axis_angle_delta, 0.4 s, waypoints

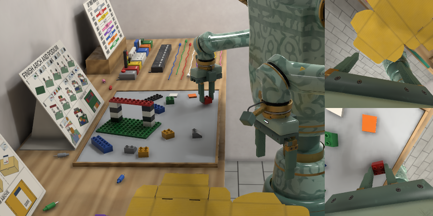R 130 -428 40, 1 -1 -100, -99 -12 -1, 31. L 318 320 168, 0 0 -100, -1 -100 0, 110. Base. Camera 905 1207 736, -32 -87 -37, -93 36 -6

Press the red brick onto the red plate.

right position: 13.4 0.7 5.4; rotation: 0.02 -0.02 1.00 15.8; gripper: 0.0
left position: 0.0 0.0 0.0
base: 0.0 0.0 0.0
